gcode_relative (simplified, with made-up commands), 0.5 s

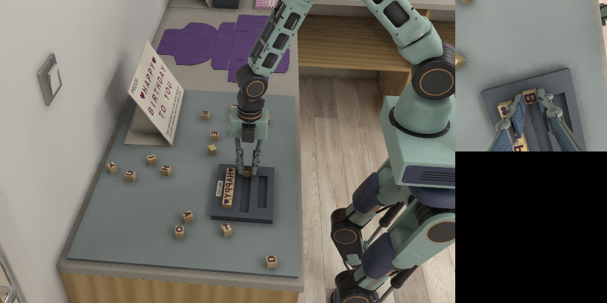R 460 22 852, 0 0 -100, -100 1 0, 23. Base. Camera 437 1048 1793, 6 -75 -65, -100 -8 1

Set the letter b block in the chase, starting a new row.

G91 G1 X-0.4 Y0.3 Z-1.1 A0.2 B-0.1 C0.1 S38.0
